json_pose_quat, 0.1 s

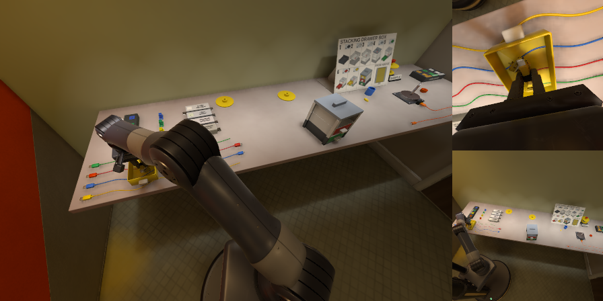R 384 540 40, 13 5 -99, -39 92 -1, 19. Base. Camera 17 163 613, 64 6 -77, 9 -100 0
{"arm": {"position": [0.384, 0.540, 0.040], "rotation": [0.069, -0.198, 0.978, 0.011], "gripper": 0.019}, "base": [0.000, 0.000, 0.000]}

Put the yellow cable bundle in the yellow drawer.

{"arm": {"position": [0.384, 0.540, 0.025], "rotation": [0.070, -0.198, 0.978, 0.012], "gripper": 0.016}}
